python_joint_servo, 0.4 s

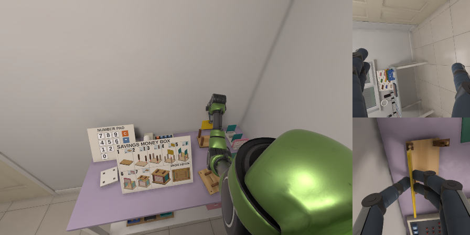R joints 44 39 78 6 -77 165, 559 -683 191, -3 -7 -100, -87 49 -1, 0, tips 0 -7 146, 12 9 146, -12 9 146. L joints 36 -7 135 0 -104 0, 446 487 201, 72 53 -44, -36 -26 -90, 126, tips 0 75 145, 12 -74 147, -12 -74 147. Torso joints 578. Base. Head -35 40. Camera 103 -50 834, 63 -44 -64, -57 -82 0
right.servo_j([0.772, 0.685, 1.356, 0.111, -1.337, 2.874])
right.gripper.move(0.000)
right.move_thumb(0.000, -0.007, 0.146)
right.move_index(0.012, 0.009, 0.146)
right.move_middle(-0.012, 0.009, 0.146)
left.servo_j([0.634, -0.129, 2.362, 0.000, -1.819, -0.008])
left.gripper.move(0.126)
left.move_thumb(0.000, 0.075, 0.145)
left.move_index(0.012, -0.074, 0.147)
left.move_middle(-0.012, -0.074, 0.147)
torso.move(0.578)
base.move(0.000, 0.000, 0.000)
head.move(-0.612, 0.692)

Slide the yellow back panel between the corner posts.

right.servo_j([0.772, 0.677, 1.339, 0.112, -1.314, 2.871])
right.move_thumb(0.000, 0.003, 0.141)
right.move_index(0.012, 0.000, 0.143)
right.move_middle(-0.012, 0.000, 0.143)
